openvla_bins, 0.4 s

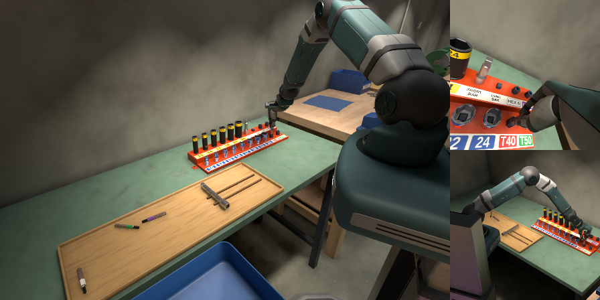R 227 -114 1170, -1 87 49, -14 -48 86, 0, tips 15 37 125, 16 57 126, 7 45 62. Base. Camera 554, -3 -87 -49

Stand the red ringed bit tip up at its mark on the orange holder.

128 132 130 128 128 128 1 128 124 129 128 132 129 128 128 128 128 128 128
